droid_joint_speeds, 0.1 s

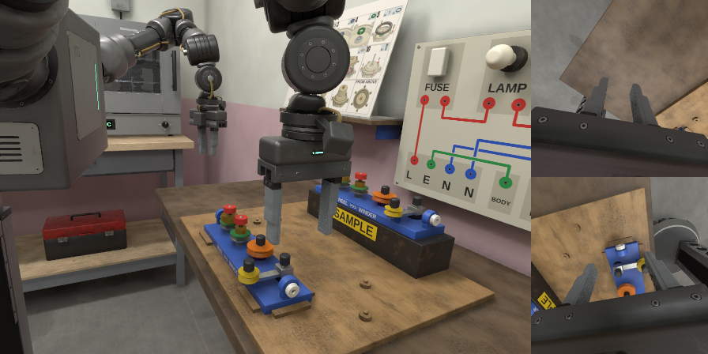R joints 123 48 -120 125 -74 15 63, 437 -328 142, 0 0 -100, -98 -17 0, 70. L joints 126 42 -124 137 -66 12 -141, 390 284 135, 0 0 -100, 63 -77 0, 33. Torso joints 718. Camera 271 -692 316, 29 92 -26, 96 -29 5

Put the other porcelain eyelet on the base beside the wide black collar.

[0.26, -0.07, -0.13, -0.04, 0.05, 0.20, -0.02, 0.36, -0.03, 0.00, -0.01, 0.00, 0.00, -0.03, -0.01, 0.70, 0.009]
